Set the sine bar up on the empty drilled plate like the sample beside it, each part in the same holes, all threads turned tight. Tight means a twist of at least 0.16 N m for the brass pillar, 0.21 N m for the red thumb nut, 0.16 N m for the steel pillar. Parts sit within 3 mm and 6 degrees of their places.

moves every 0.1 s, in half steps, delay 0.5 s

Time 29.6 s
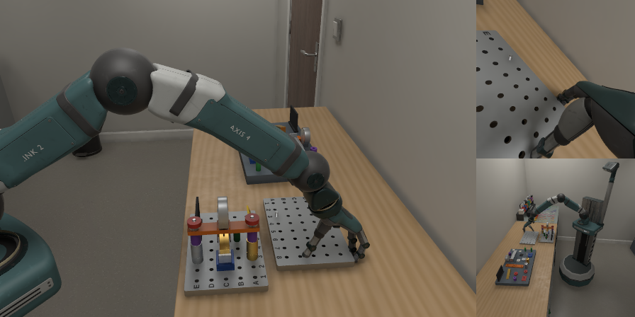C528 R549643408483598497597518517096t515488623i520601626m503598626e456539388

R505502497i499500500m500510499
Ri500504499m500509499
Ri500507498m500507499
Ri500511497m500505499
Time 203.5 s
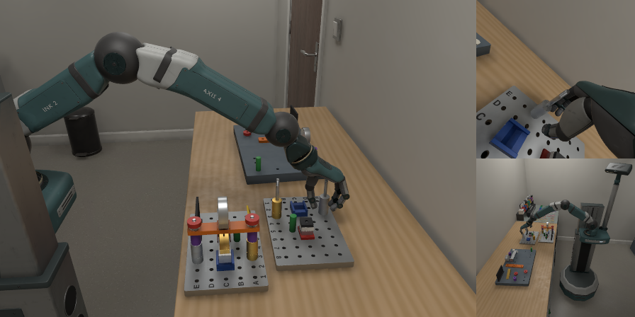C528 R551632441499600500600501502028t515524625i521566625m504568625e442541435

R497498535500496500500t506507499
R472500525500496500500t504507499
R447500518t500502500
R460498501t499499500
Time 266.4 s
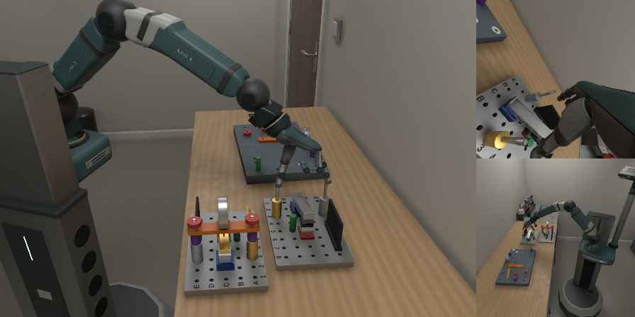C528 R537616440503594467600499507071t515488623i516605624m506544574e431528478

R493496564514508499500t500512500i500489500
R491506568514508499500t500511500i500488500
R491516568514506499500t500509500i500489500
R493538555512506499500t500509500i500494500
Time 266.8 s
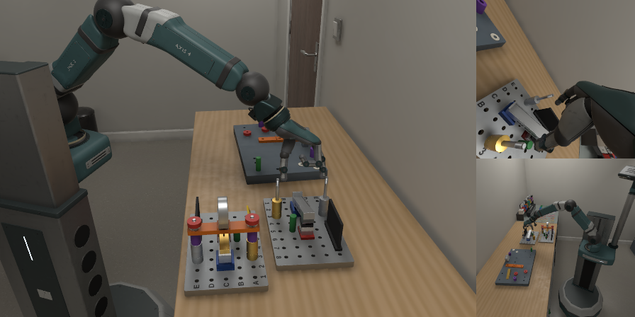C528 R536612443504595469600498506049t515502625i516589626m506544574e429526479

R496556538509504500500t500499499
R498554521504502500500t500507498i500490498m500500498
R500538509t500502499i500497499m500500499
R500518504t501510499i501492498m500500498
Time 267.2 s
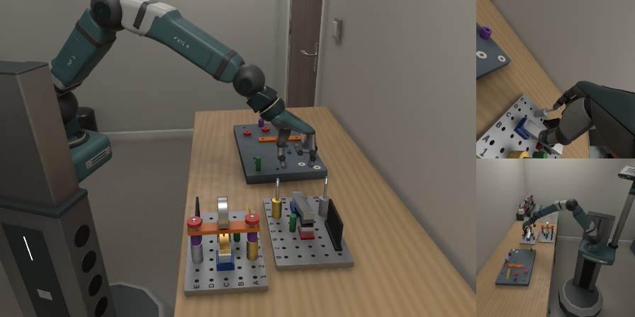C528 R535612456503598479600497501030t515515625i516576626m506544574e427523484

R499506502t500502501i499504501m500500501
R500500500t500503500i500497500m500500501
Rt499498501i499505501
hold
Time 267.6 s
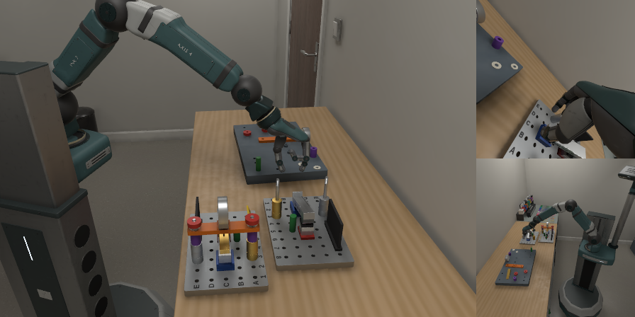C528 R534621465503599485600497497020t515520624i516568625m506544574e429524486

hold
B500500504
B500500516
B500500534
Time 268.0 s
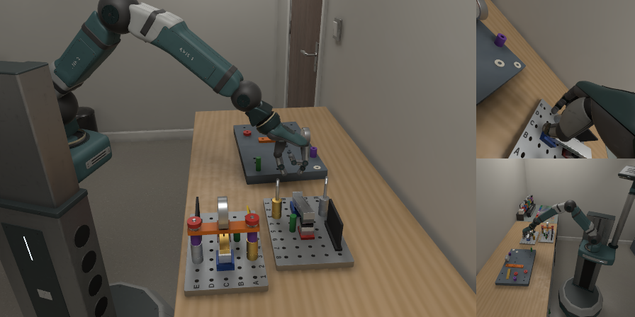C528 R534624466503599485600496498013t516526624i516565625m506544574e430525486

R501500503 B500500551
R501500503 B500500562
R499500502 B500500568
B500500568
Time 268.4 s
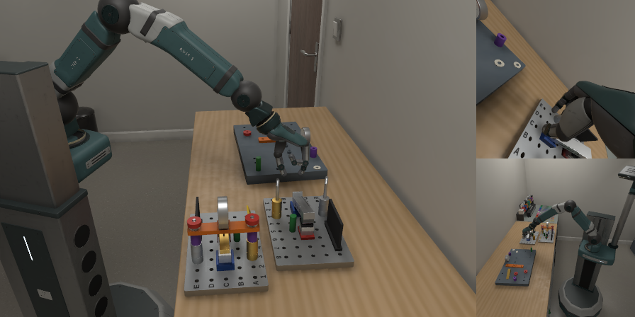C528 R534624466503599485600496498016t515525625i515568625m506544574e430525486

R499498502 B500500563
B500500552
R500500500 B500500537
R501500499 B500500520
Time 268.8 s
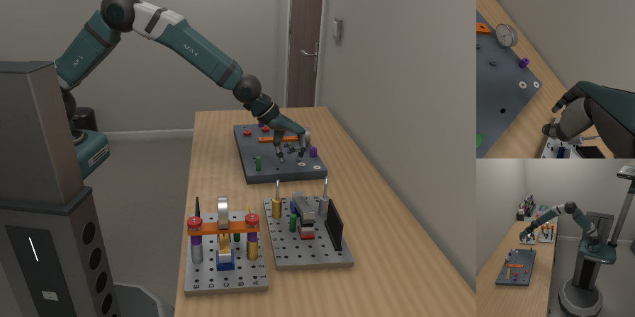C528 R535624488505599486599496511016t515525625i515568625m506544574e429525494

R501500499 B503500505
R500500497 B512500499
B524500499
B536500500
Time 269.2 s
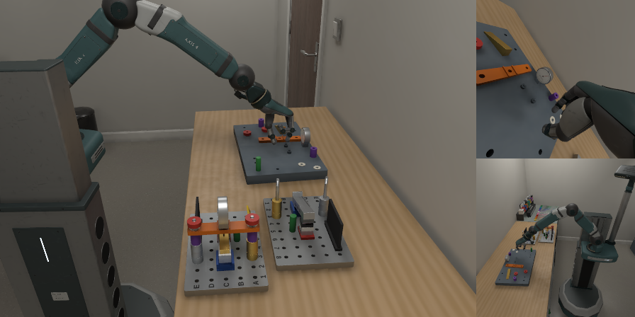C528 R531623519508599487596496529016t515525625i515568625m506544574e426525505

B545500500
B553500500
B560500500
B566500500
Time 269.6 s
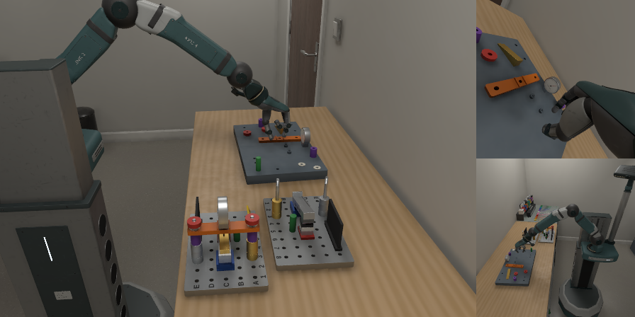C528 R530623526508599487595496532016t515525625i515568625m506544574e425525509

B568500500
B567500500
B564500500
B560500500
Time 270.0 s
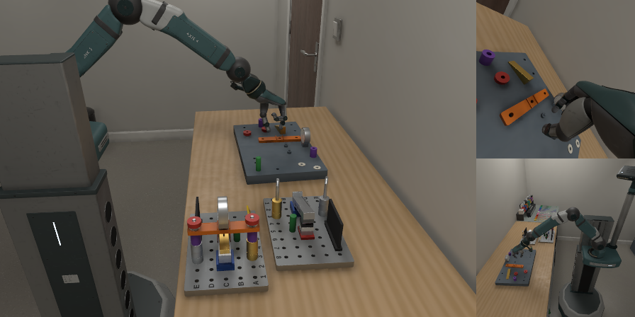C528 R529623544508599487595496532016t515525625i515568625m506544574e424525527

B554500501
B545500501
B535500500
B523500500
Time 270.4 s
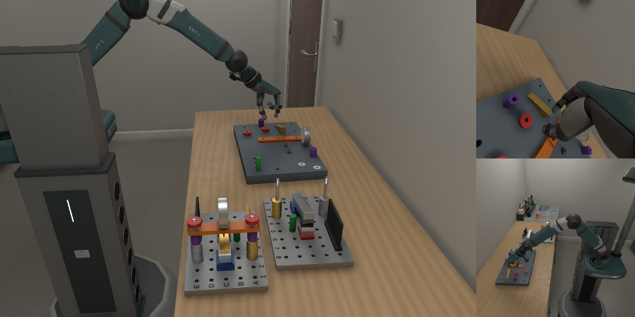C528 R527623572508599487595496532016t515525625i515568625m506544574e423525555

B512500500
B503500496
B499500486
B499500473
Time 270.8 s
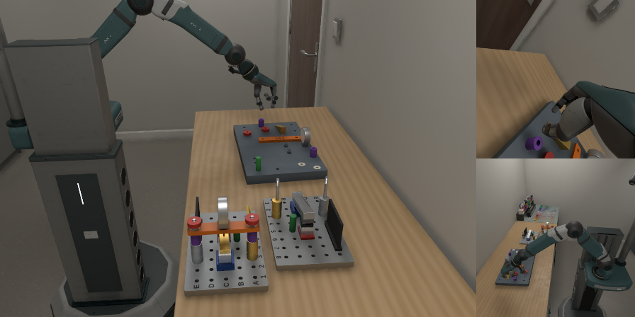C528 R526624596508599487594496533016t515525625i515568625m506544574e422525578

R500500500 B500500460
R500500500 B500500449
R501500499 B500500440
B500500432
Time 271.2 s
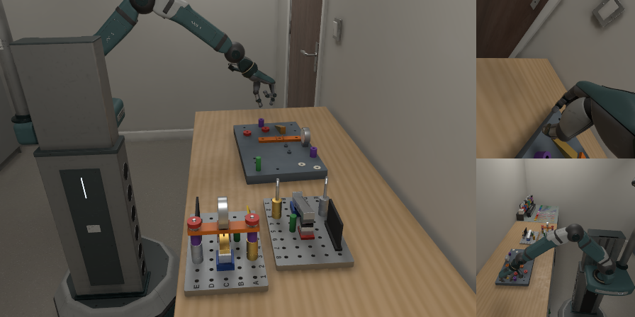C528 R526623602508599487595496532016t515525625i515568625m506544574e421525585

R500500500 B500500426
R498500499 B500500423
B500500422
B500500422
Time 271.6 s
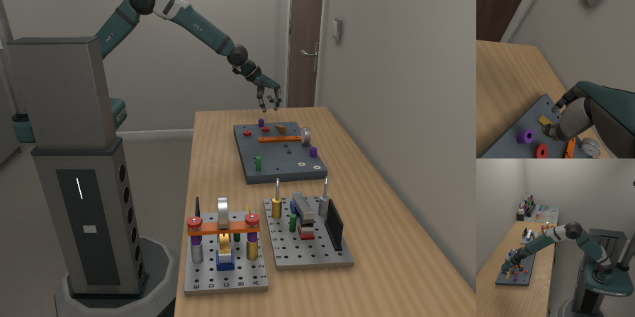C528 R529623584507599486598496522016t515525625i515568625m506544574e424525578

B500500424
B500500430
B500500437
B500500446
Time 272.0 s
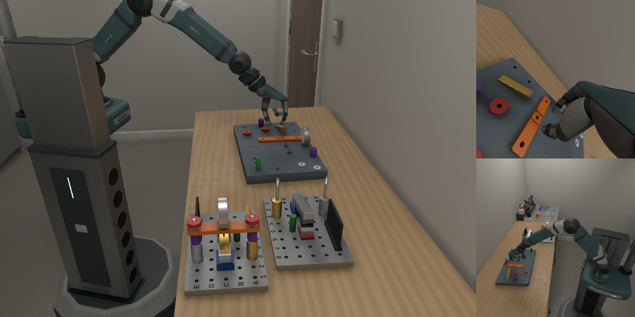C528 R530624548504599485600496501016t515525625i515568625m506544574e426525565

R500500500 B500500457
B500500469
R502500502 B500500481
hold
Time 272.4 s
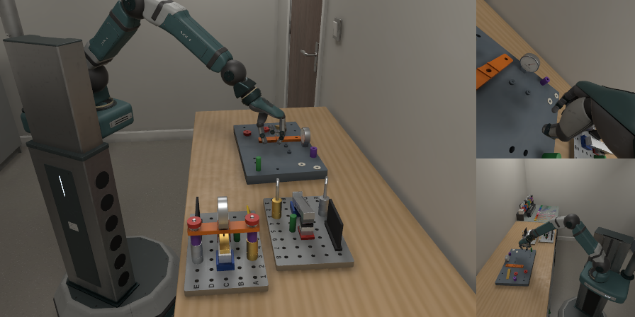C528 R523624511500599485598496479016t515525625i515568625m506544574e425525551

R500498502
hold
R500500500
hold
